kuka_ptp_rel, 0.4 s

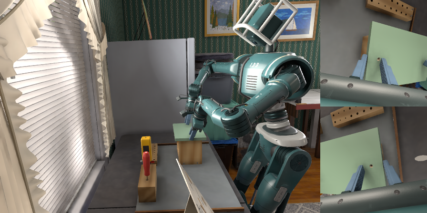R joints 97 66 -121 126 -113 50 -113, 398 -219 923, 27 23 -93, 5 -97 -22, 45. L joints 64 30 -84 116 53 -71 83, 401 0 923, 26 -35 -90, -11 -94 33, 31. Torso joints 449. Base. Camera 555 1122 1351, 0 -97 -23, -100 1 -4

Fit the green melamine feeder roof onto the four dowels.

R: PTP_REL {A1 -0.17, A2 -0.82, A3 0.25, A4 -0.30, A5 -0.07, A6 0.08, A7 0.60}
R: GRIP(44.1)
L: PTP_REL {A1 -0.07, A2 0.60, A3 0.10, A4 0.10, A5 0.20, A6 0.29, A7 -0.45}
L: GRIP(29.8)
